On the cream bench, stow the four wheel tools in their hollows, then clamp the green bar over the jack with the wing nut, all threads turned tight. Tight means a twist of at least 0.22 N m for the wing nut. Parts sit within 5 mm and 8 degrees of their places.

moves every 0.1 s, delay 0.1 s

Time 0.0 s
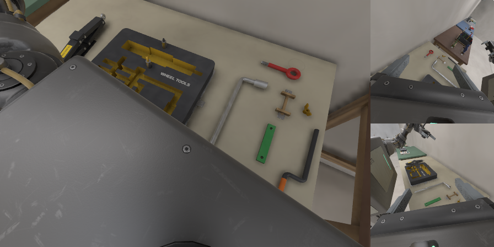C567 R594545257442524578576480562110e630570152 L496533389591540491499480402110e396543360 E536567

hold
E490495
E465484
E431469
E402456
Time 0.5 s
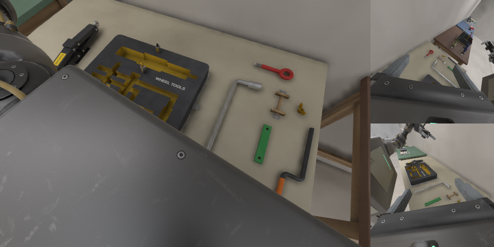C564 R591545267433524571568480571110e640571166 L478533386592540501510480403110e383544346 E529564

E388449
E394452
E420464
hold
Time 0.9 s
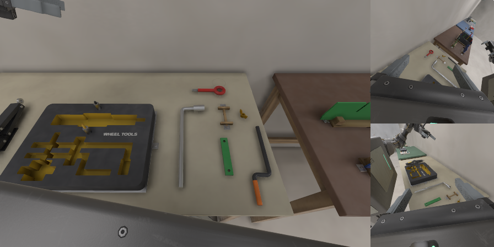C552 R571548299410524535531480593110e658573229 L418536359582540540551480416110e349546282 E504552

hold
hold
hold
hold
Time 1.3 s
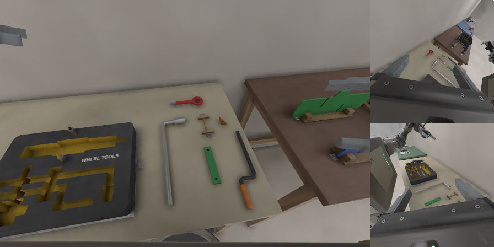C551 R566548303407524529524480595110e658574240 L409536352579540546557480420110e346547270 E500550

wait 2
R500498500 L500498500
R500492500e500492500 L500492500e500492500
R500483500e500484500 L500483500e500483500
R500477500e500477500 L500477499e500478501
R500475499e501475501 L500475499e501477502
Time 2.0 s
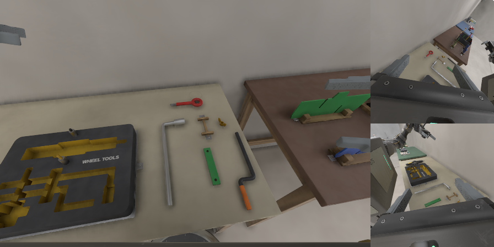C551 R566547303407524529524480595110e658572240 L409536352579540546557480420110e346545270 E500550

R500477500e501478501 L500477500e501479502
R500480500e500481500 L500480500e500481501
R500486500e498485498 L500486500e499482496
hold
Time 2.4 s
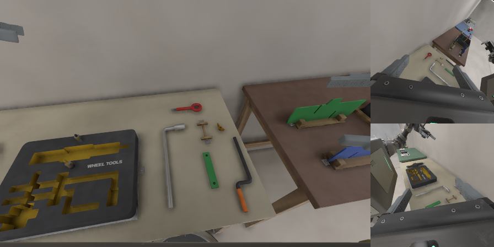C551 R566547303407524529524480595110e658572240 L409535352579540546557480420110e346546270 E500550

hold
R500500500
hold
hold
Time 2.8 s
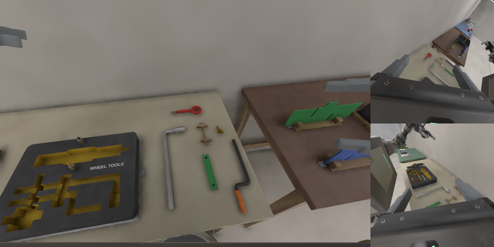C551 R566548303407524529524480595110e658574240 L409537352579540546557480420110e346547270 E500550

B500500499
B499500493
B497500483
B495500471
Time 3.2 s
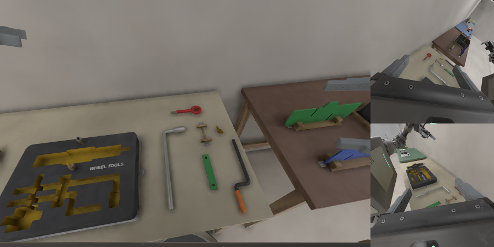C551 R566548303407524529524480595110e658574238 L409537352579540546557480420110e347547271 E500550

R502500499e501497496 L502499500 B493500461
Re501497496 L503499500 B492500452
B491501443
Re501497496 B490501436
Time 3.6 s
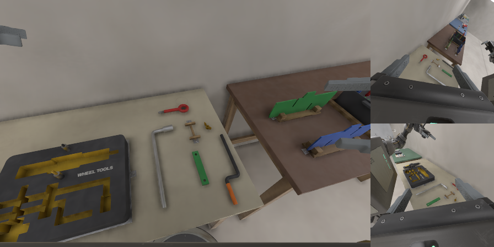C551 R567548303407524529524480595110e658573235 L409536352579540546557480420110e347547273 E500550

L500500501 B488501430
R500500499 B487501424
L501499499 B487501422
Re500499498 B486501420
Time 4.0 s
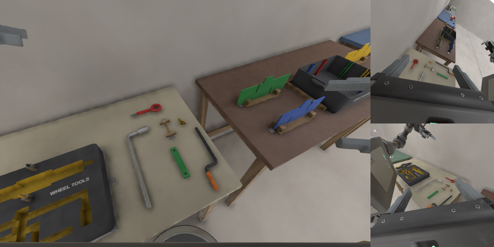C551 R567548303407524529524480595110e659572233 L409536352579540546557480420110e348547274 E500550

R500500500 B486501419
B487501421
B487501423
B488501427
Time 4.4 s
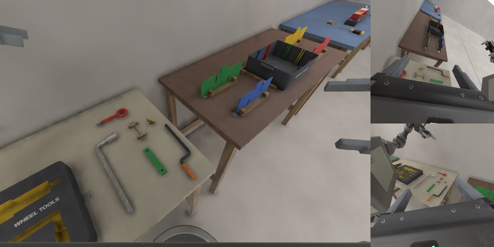C551 R567549303407524529524480595110e659572232 L409537352579540546557480420110e347547274 E500550

B489501433
B490501440
B491501449
B492500457
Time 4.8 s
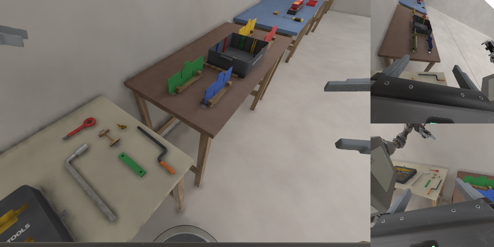C551 R567549303407524529524480595110e658572234 L409537352579540546557480420110e347547273 E500550

Re500502502 L498500499 B494500466
B496500477
R499500501e499504505 B498500487
R498499502e498506509 L499500500
